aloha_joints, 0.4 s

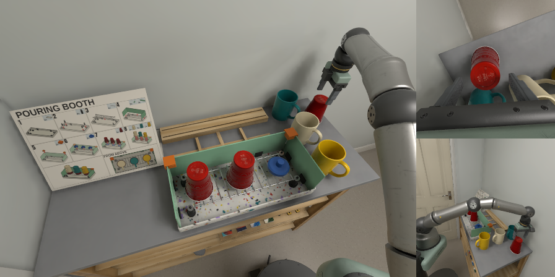R joints 71 59 -20 41 17 82 -105, 188 -686 143, 0 0 -100, -36 93 0, 84. Torso joints 520. Base. Camera 412 101 682, 22 -58 -78, -94 -35 -1
[1.237, 1.022, -0.351, 0.719, 0.300, 1.437, -1.838, 0.76, 0.520, 0.000, 0.000, 0.000]

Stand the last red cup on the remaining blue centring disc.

[1.228, 1.040, -0.345, 0.791, 0.303, 1.347, -1.830, 0.76, 0.520, 0.000, 0.000, 0.000]
